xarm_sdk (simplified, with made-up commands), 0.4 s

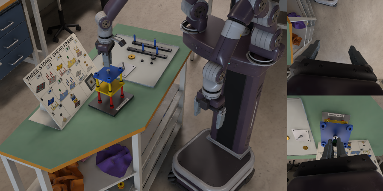R 473 -362 1022, 1 0 -100, 87 49 1, 16. L 461 214 1035, 0 0 -100, 0 100 0, 94. Base. Camera 1354 778 2031, -53 -55 -65, -70 71 -2
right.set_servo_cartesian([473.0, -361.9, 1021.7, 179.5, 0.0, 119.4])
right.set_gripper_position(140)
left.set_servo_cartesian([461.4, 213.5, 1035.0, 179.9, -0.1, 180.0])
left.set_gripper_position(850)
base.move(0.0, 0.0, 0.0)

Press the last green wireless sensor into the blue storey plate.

right.set_servo_cartesian([474.3, -362.4, 1010.5, 179.6, 0.0, 119.4])
right.set_gripper_position(3)
left.set_servo_cartesian([461.5, 213.5, 1034.8, 180.0, -0.1, 180.0])
base.move(-0.1, 0.0, 0.0)
